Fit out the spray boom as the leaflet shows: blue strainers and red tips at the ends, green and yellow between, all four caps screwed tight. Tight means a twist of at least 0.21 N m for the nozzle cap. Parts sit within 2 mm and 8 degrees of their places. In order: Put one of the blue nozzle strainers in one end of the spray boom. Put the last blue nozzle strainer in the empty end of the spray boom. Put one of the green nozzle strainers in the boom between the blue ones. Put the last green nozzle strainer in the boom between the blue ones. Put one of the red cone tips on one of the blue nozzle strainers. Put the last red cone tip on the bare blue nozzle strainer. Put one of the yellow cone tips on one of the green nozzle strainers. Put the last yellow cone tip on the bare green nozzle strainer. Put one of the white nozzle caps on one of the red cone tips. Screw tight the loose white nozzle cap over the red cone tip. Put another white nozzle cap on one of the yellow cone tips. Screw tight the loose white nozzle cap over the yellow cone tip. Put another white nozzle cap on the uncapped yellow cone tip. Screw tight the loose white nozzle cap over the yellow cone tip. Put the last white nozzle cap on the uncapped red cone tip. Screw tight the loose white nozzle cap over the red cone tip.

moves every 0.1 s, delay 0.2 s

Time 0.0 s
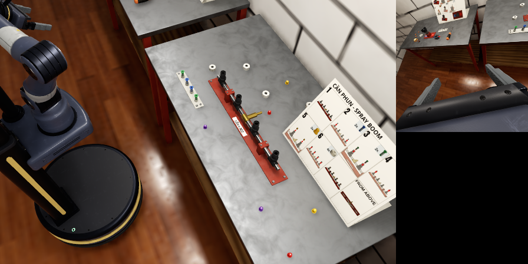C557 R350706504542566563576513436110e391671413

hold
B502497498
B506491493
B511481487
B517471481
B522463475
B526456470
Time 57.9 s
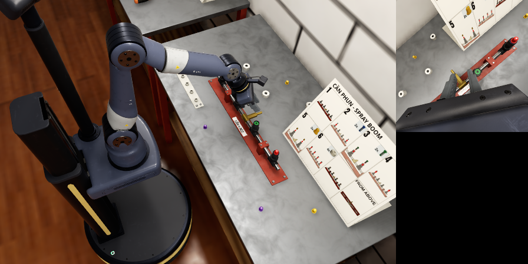C557 R556748428553585497494501400028e452657413

R523497450500512499500
R523498451499512500500
R523497451499512500500
R524497451499511499500
R523497451499511499500
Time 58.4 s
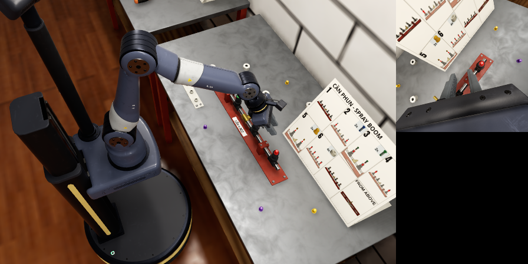C557 R569746401551585486473500404028e461660408

R523498451500511499500
R523499451500511500500
R523503453499510500500
R524508453499510499500
R525515455499510499500
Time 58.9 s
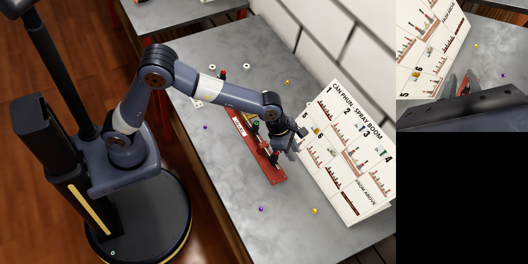C557 R582746375548584476454500411028e475667401

R524521459499510499500
R524529463500509499500
R522534468500508499500
R521540474499508499500
R519541480499507499500
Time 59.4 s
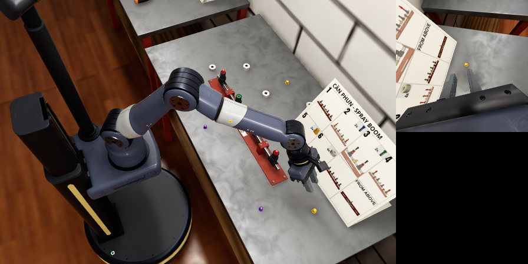C557 R595760353543584468439501420028e492681392

R515537486500504499500
R510529490500503500500
R504515495
hold
hold
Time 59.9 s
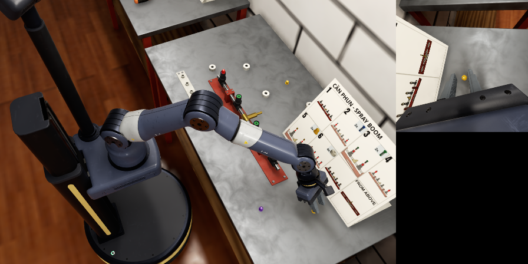C557 R602777346540584464433500426028e502695387

R499499501
hold
hold
hold
R499499501
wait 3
R498510500
R498520500
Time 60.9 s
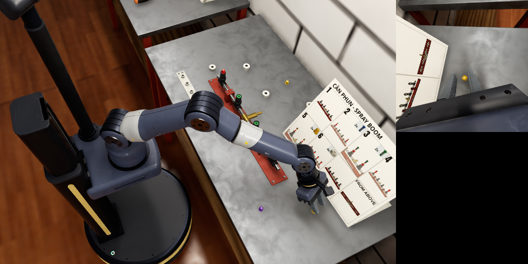C557 R602777346541584464433500426028e502694388

R499521500
R500513500499500499500
R499507501
hold
hold
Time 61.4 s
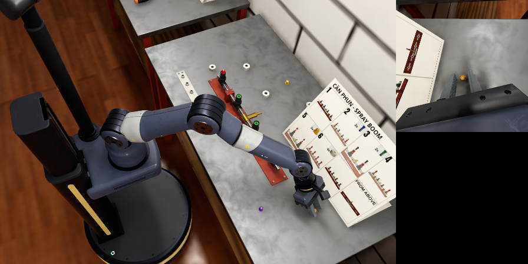C557 R602786346541583463433500426028e504698387

hold
hold
hold
R499498499
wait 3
R499499500500500500480
hold
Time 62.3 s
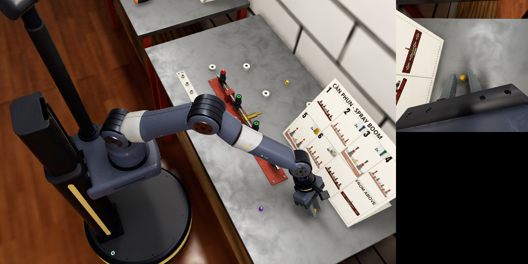C557 R602786346541583463433500426028e504697387

hold
hold
hold
hold
R496491503500499500497
R491477507501499500497
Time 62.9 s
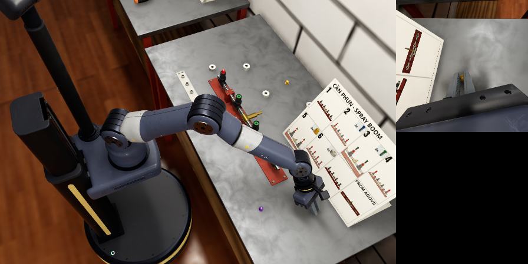C557 R602786346541583463433500426011e504697387

R486463512500498500504
R482455517500496500500
R479454522500494500500
R477456527500493500500
R475463532500493500500
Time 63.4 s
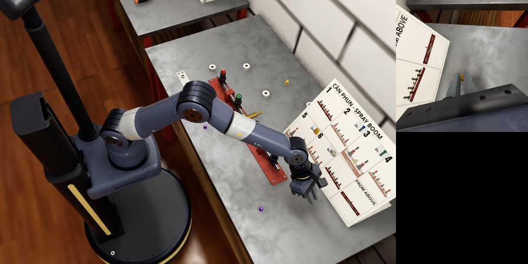C557 R594767353544583466438500422011e493682392

R474469537501493501500
R473475542501493501500
R473481545500493500500
R473485547500492500500
R473489548500492501500
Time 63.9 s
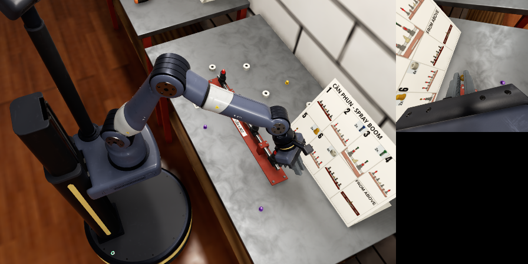C557 R581751374548583472449500414011e475667401

R474491548500492501500
R474493548501492500500
R473494548501493500500
R474495548500493500500
R474499549500494500500
